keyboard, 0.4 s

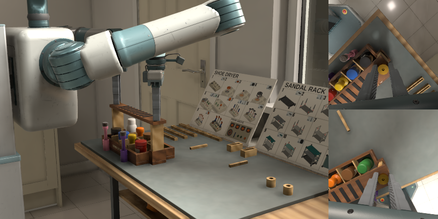R -31 356 1504, 0 100 0, -6 0 -100, 26. L -199 355 1786, 0 100 -1, 6 1 100, 26. Base. Camera 541, 0 22 98, 100 1 0

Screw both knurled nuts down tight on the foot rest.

R> e47 x10 L> e47 x10
